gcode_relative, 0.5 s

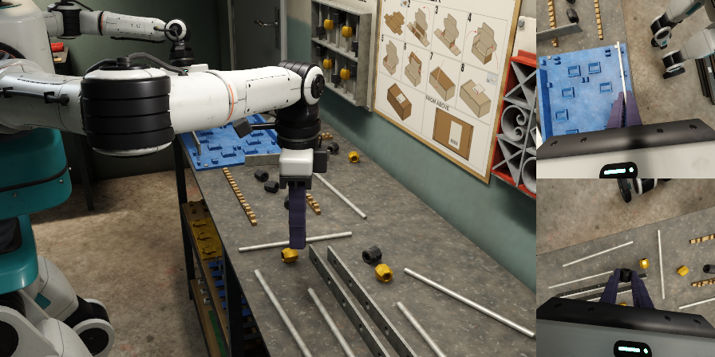R 443 -397 88, 0 0 -100, 54 84 0, 25. L 487 259 62, -6 -34 -94, -98 18 0, 5. Base. Camera 73 -1041 552, 40 81 -43, 89 -45 -2

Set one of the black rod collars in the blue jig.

T1 G91 G1 X0.0 Y0.0 Z0.0 A0.0 B0.0 C0.0 S0.1
T2 G91 G1 X0.9 Y-0.6 Z-21.9 A0.5 B-0.2 C-0.5 S0.0
